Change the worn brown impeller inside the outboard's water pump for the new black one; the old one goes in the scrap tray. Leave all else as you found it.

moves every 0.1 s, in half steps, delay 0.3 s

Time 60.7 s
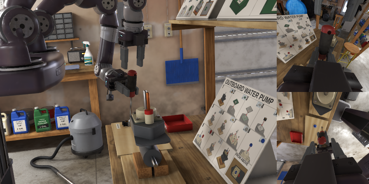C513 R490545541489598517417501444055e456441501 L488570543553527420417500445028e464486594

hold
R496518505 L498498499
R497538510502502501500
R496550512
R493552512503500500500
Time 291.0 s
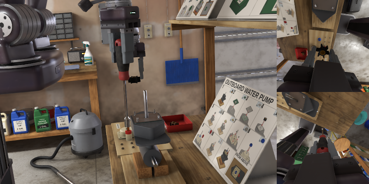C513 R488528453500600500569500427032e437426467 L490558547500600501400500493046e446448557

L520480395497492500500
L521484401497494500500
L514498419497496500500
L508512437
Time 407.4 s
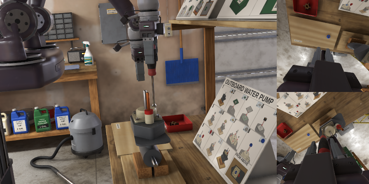C513 R507539518500600500486500401049e458439493 L496566578500600500514500401019e449456572

R498498499502386501500
R497498497500386500500
R497500497500388500500
R498498499500386500500
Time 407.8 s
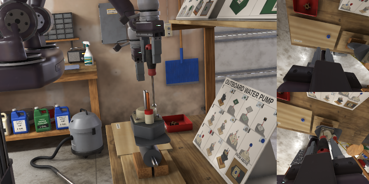C513 R507539518499600500564501423049e458439493 L495566578500600500514500401019e449456572

R498498499502384501500
R498498499502384501500
R497498497500386500500
R497498497500386500500
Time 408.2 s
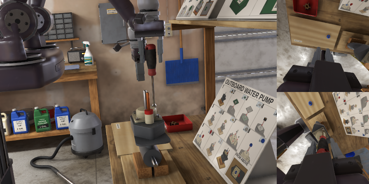C513 R507539518500600500600500494049e458439493 L495566578500600500514500401019e449456572

R498498499502386501500
R498498499502386501500
R498500499500384500500
R497500500501386498500
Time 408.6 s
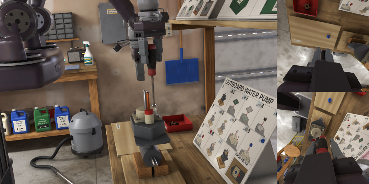C513 R507539518500600500571501570049e458439493 L496566578500600500514500401019e449456572

R497498500502396501460
R497498497502434501460
R497498497500474500460
R497498497500496500490
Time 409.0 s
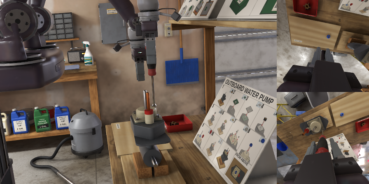C513 R507539518500600500495500600049e458439493 L496566578500600500514500401019e449456572

R498498499500508500490
R498498499500548500490
R498498499498590499500
R497498497498612499500
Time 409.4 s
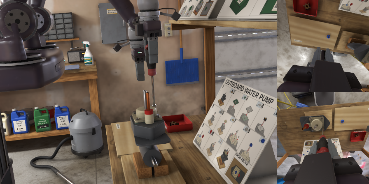C513 R507539518500600500476500597033e458439493 L496566578500600500514500401019e449456572

R497498497498614499500
R497498497498612499500
R498498499498614499500
R498498499498614499500
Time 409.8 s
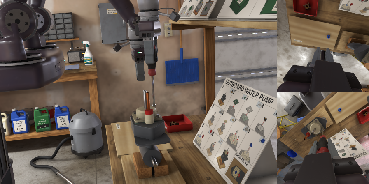C513 R507539518500600500538500592033e458439493 L495566578500600500514500401019e449456572

R498498499498614499500
R497498497498614499500
R497498497498614499500
R497498497498616499500
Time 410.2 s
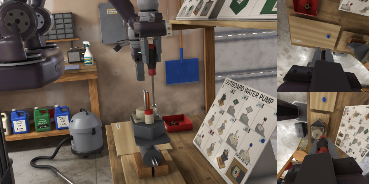C513 R507539518500600500594500534033e458439493 L495566578500600500514500401019e449456572

R498498499500614500500
R498498499500614500500
R497498497500614500500
R496498499500614500500
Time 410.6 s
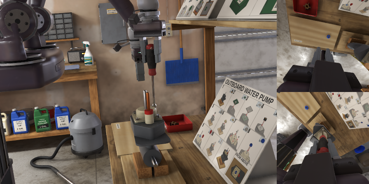C513 R507539518500600500588500453033e458439493 L496566578500600500514500401019e449456572

R497498500500614500500
R497498500500614500500
R498498499500616500500
R497498497500616500500
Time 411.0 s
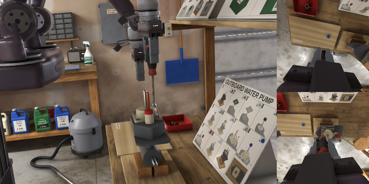C513 R507539518500600500525500403033e458439493 L496566578500600500514500401019e449456572

R496498499500614500500
R496498499498614499500
R497498500500614500500
R498498499501614498500
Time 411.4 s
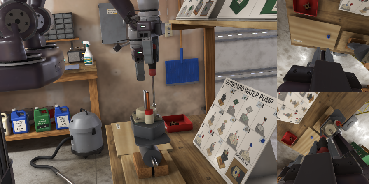C513 R507539518500600500444500417033e458439493 L496566578500600500514500401019e449456572

R498498499501612498500
R498498499501614498500
R497498500498616499500
R497498500498614499500
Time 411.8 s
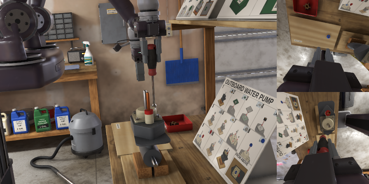C513 R507539518500600500401500485033e458439493 L495566578500600500514500401019e449456572

R498498499500604497500
R497498497501568498500
hold
R498498499500504500500
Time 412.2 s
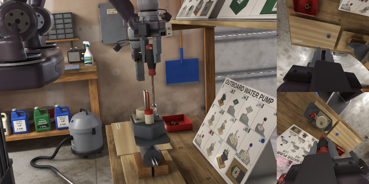C513 R507539518500600500423500563033e458439493 L496566578500600500514500401019e449456572

hold
hold
R497498500500500500515
hold
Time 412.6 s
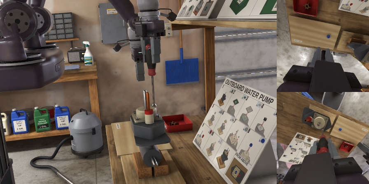C513 R507539518500600500437500578033e458439493 L495566578500600500514500401019e449456572

hold
hold
R497498497501492498500
R497500497501450498500
R498500499500406500500
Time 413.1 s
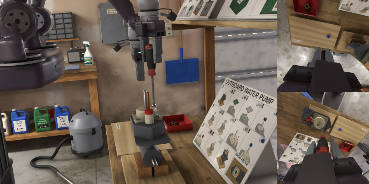C513 R507539518500600500437500578048e458439493 L495566578500600500514500401019e449456572

R498498499500384500500
R498498499500380500500
R497498497502378501500
R497498500502378501500
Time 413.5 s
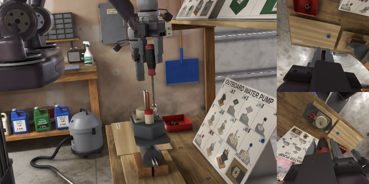C513 R507539518500600500414500552048e458439493 L495566578500600500514500401019e449456572

R498498499502378501500
R498498499500378500500
R497498497500378500500
R496498499502378501500
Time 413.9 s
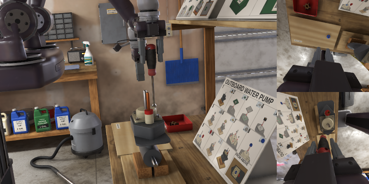C513 R507539518500600500406500467048e458439493 L496566578500600500514500401019e449456572

R497498500500380503500
R498500499500380500500
R498500499500380500500
R497498497502378501500
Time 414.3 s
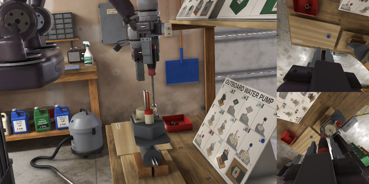C513 R507539518500600501466501406048e458439493 L495566578500600500514500401019e449456572

R498498499502378501500
R498498499500380500500
R496498499500378500500
R496498499500378500500
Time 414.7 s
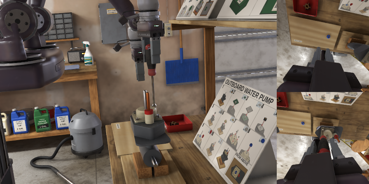C513 R507539518500600500552500414048e458439493 L496566578500600500514500401019e449456572

R498498499500378500500
R498498499500378500500
R498498499502378501500
R497498497502380501500
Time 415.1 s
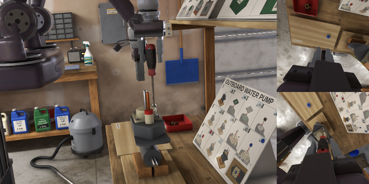C513 R507539518500600500599500486048e458439493 L496566578500600500514500401019e449456572

R497498497500380500500
R498500499500386500460
R498500499500426500460
R498498499500474500460
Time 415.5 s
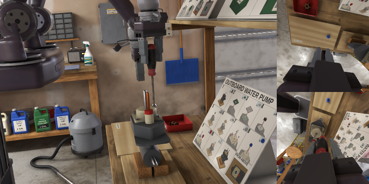C513 R507539518500600500574500567048e458439493 L496566578500600500514500401019e449456572

R497498497500496500490
R498498499500508500490
R496498499500550500490
R496498499501596498500
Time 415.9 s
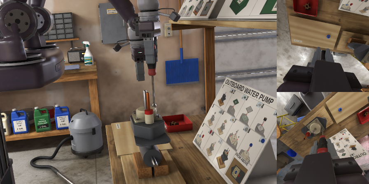C513 R507539518500600499528501596030e458439493 L495566578500600500514500401019e449456572

R496498499500618497500
R498498499500620500500
R500498500500622500500
R500498500500622500500
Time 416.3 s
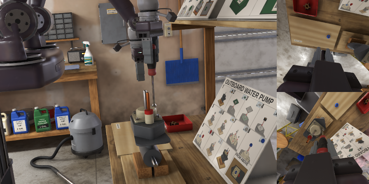C513 R507539518500600500559500580030e458439493 L496566578500600500514500401019e449456572

R497498500498620499500
R498498499498622499500
R497498497500620497500
R497498497500622497500
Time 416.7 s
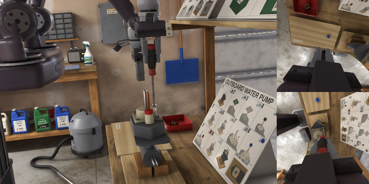C513 R507539518499600500600501506030e458439493 L496566578500600500514500401019e449456572

R498498499498620499500
R498498499500620500500
R498498499500622500500
R497498497498624499500
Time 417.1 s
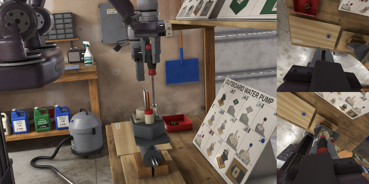C513 R507539518500600500567500426030e458439493 L495566578500600500514500401019e449456572

R497498497498622499500
R497498497498622499500
R497498497498620499500
R497498497498622499500
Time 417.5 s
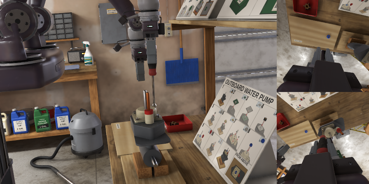C513 R507539518500600500486500401030e458439493 L496566578500600500514500401019e449456572

R497498497498622499500
R497498497498620499500
R497498497498622499500
R497498497498624499500
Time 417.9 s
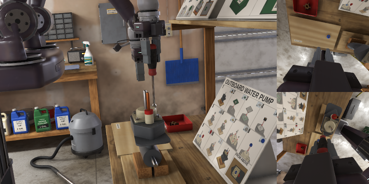C513 R507539518500600500414500449030e458439493 L496566578500600500514500401019e449456572

R497498497500622500500
R497498497500614500500
R497498500500574500500
R497498500
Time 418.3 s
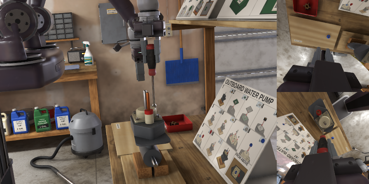C513 R507539518500600500406500534030e458439493 L496566578500600500514500401019e449456572

R497498500500504500500
hold
hold
R498498499500500500518
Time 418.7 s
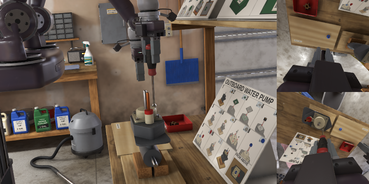C513 R507539518500600500437500578030e458439493 L496566578500600500514500401019e449456572

hold
hold
R496498499
R496498499500492500500
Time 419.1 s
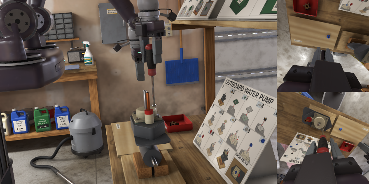C513 R507539518500600500438501578048e458439493 L495566578500600500514500401019e449456572

R497498497500454500500
R498496499502412501500
R498496499502390501500
R498498499502384501500
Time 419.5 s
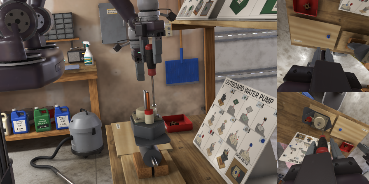C513 R507539518500600500433501574048e458439493 L495566578500600500514500401019e449456572

R497500497500386500500
R497498500500386500500
R497498500502386501500
R498498499502388501500
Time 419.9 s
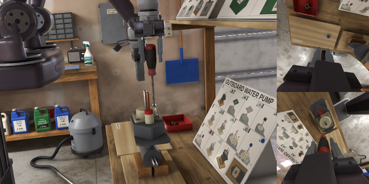C513 R507538518500600500400500504048e458439493 L496566578500600500514500401019e449456572

R497500497502386501500
R497498497500386500500
R498498499500386500500
R497498500500384500500
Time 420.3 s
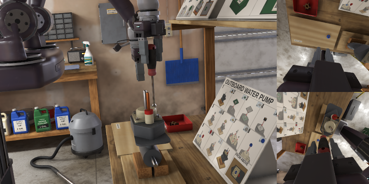C513 R507538518500600500429501430048e458439493 L495566578500600500514500401019e449456572

R497498500500384503500
R497498497500386503500
R497500497500386500500
R497500497500386500500
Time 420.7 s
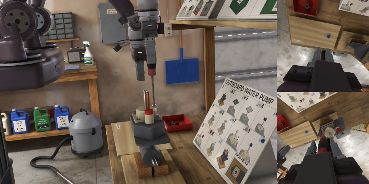C513 R507538518500600500505500400048e458439493 L495566578500600500514500401019e449456572

R497498500500388500500
R498498499502388501500
R498498499502386501500
R498498499500386500500
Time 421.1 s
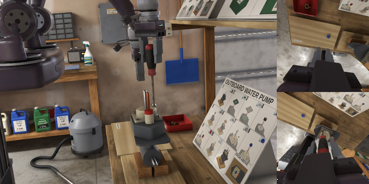C513 R507539518500600500577500436048e458439493 L496566578500600500514500401019e449456572

R497498500500386500500
R496498499500386500500
R497498497502386501500
R497498497502386501500
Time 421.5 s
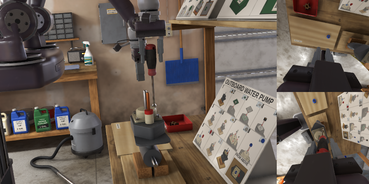C513 R507538518500600500599500515048e458439493 L496566578500600500514500401019e449456572

R498498499500386500500
R498498499500386500500
R498498499502386501500
R498498499502394501460
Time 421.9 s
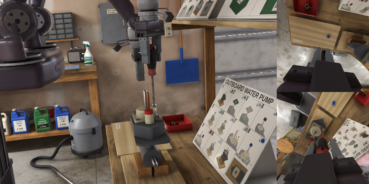C513 R507538518500600500556500583048e458439493 L495566578500600500514500401019e449456572

R498498499501432498460
R497498497501474498467
R498498499
R498498499500508500500
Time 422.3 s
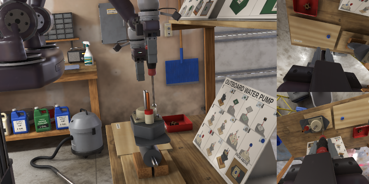C513 R507538518500600500481500598033e458439493 L496566578500600500514500401019e449456572

R497498500500546500500
R497498500498588499500
R498498499498610499500
R498498499501614498500
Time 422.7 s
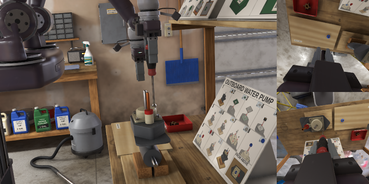C513 R507538518500600500482500598033e458439493 L496566578500600500514500401019e449456572

R497498497500614497500
R498498499498612499500
R498498499498614499500
R498498499498614499500
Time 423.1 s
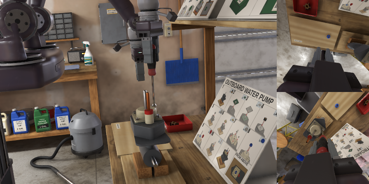C513 R507538518500600500557500582033e458439493 L495566578500600500514500401019e449456572

R498498499498614499500
R498498499498612499500
R497498497498614499500
R497500497498614499500
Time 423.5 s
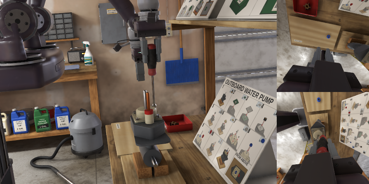C513 R507538518500600500599500513033e458439493 L496566578500600500514500401019e449456572

R497500497498614499500
R497498497498616499500
R497498497498614499500
R497498497500614500500
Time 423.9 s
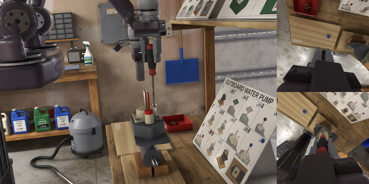C513 R507538518500600500576500436033e458439493 L495566578500600500514500401019e449456572

R497498497500614500500
R497498497500614500500
R497498497500614500500
R497498500500614500500
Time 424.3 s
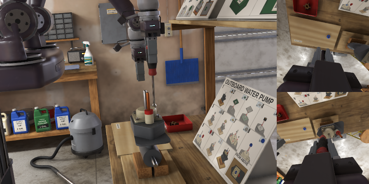C513 R507538518500600500503500400033e458439493 L496566578500600500514500401019e449456572

R497498500498614499500
R497498500500616500500
R497498497500614500500
R497498497500614500500
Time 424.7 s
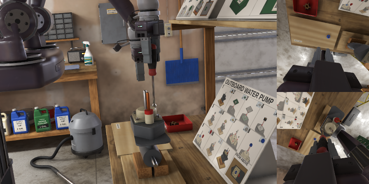C513 R507538518500600500428500430033e458439493 L495566578500600500514500401019e449456572

R497498497500614500500
R496498499500614500500
R497498500498614499500
R497498500498604499500
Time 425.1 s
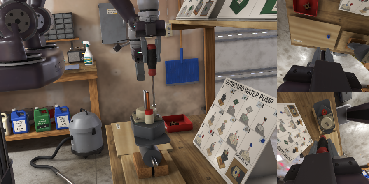C513 R507538518500600500400500506033e458439493 L496566578500600500514500401019e449456572

R498498499500568500500
hold
R497498497501504498500
hold
